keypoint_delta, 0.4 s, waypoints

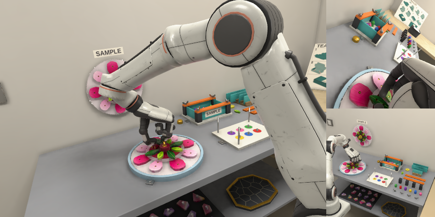R -55 391 683, 0 100 0, 91 0 42, 7, tips 25 46 155, 25 84 157, 9 64 89, -14 61 79, -31 60 72. Base. Camera 426, -4 34 94, 99 11 0

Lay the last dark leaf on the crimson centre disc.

R500498501496500497504500501t500498500i500502500m500500500r500500500l501500500 B500500500
